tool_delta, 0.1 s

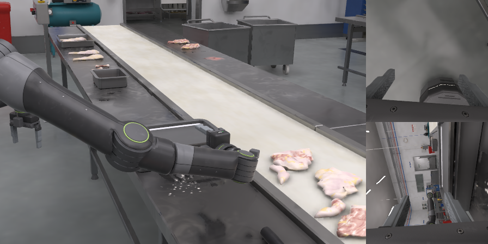R 51 468 1224, -47 -1 88, 0 100 0, 60. L -613 673 1712, 0 100 0, 91 0 -42, 110. Camera 1455, 0 32 95, 100 -1 0

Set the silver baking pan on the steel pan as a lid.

R499500502 L500500500500500500500
